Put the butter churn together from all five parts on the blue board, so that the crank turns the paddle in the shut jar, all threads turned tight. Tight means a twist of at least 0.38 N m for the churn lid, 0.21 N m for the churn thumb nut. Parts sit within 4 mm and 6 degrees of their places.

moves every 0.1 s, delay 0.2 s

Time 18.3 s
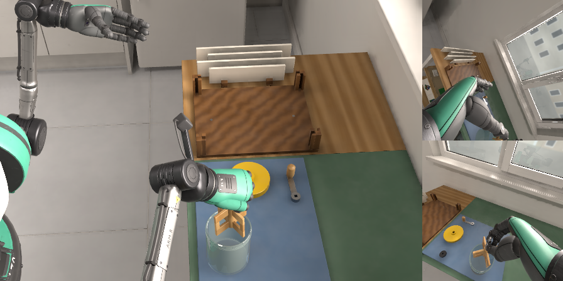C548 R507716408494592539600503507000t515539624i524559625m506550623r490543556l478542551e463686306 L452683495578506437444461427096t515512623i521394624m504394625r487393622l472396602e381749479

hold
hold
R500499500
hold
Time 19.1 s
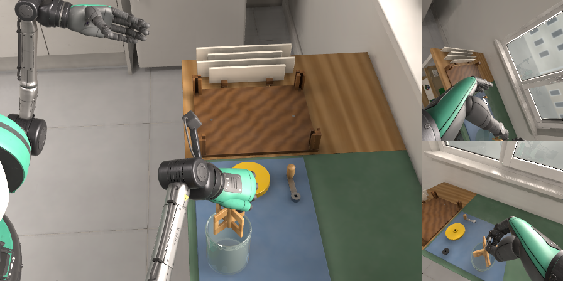C548 R508716409489592539599509507000t515539624i524559625m506550623r490543556l478542551e464687307 L452683495578506437444461427096t515512623i521394624m504394625r487393622l472396602e381749479

R500506498
R500507499t505509497i498490496e500500498
R499510500
R499512500
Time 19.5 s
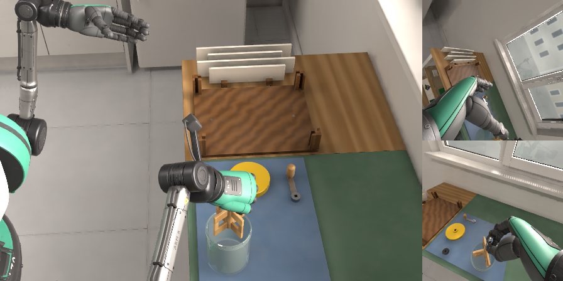C548 R508718408489591540599509507000t515539624i524559625m506550623r490543556l478542551e464688307 L452683495578506437444461427096t515512623i521394624m504394625r487393622l472396602e381749479

R499512500
R500508500
R500504500
hold
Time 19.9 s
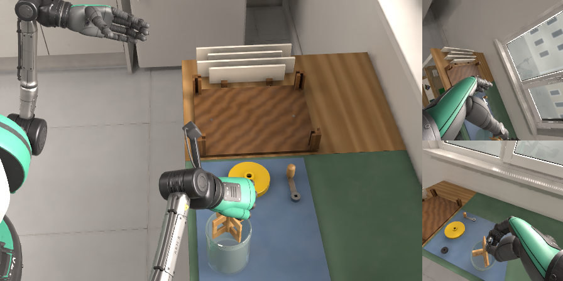C548 R508723408489591540599509507001t516539624i524559625m506550623r490543556l478542551e464689306 L452683495578506437444461427096t515512623i521394624m504394625r487393622l472396602e381749480

hold
hold
hold
hold
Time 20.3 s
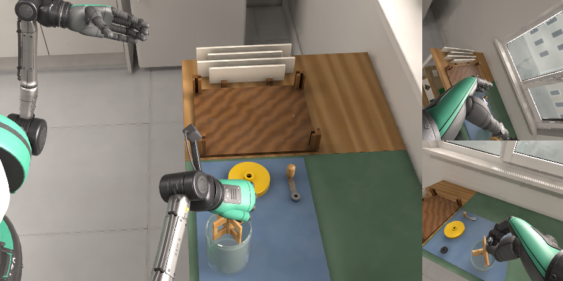C548 R508724408489591540599509507001t516539624i524559625m506550623r490543556l478542551e464690306 L452683495578506437444461427096t515512623i521394624m504394625r487393622l472396602e381749480

hold
R500507500
R500517500
R500527500500500501500
